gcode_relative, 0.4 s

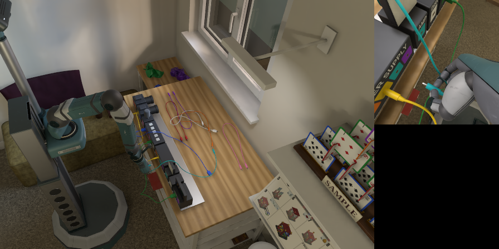R 442 -187 828, 33 47 -82, -6 -86 -52, 0, tips 18 34 107, 19 53 109, 6 45 63. Base. Camera 212 -1169 2351, 29 59 -75, 92 -40 4

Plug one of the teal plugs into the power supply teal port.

G91 G1 X10.4 Y-0.1 Z-0.6 A0.1 B-0.1 C0.8 S0.0
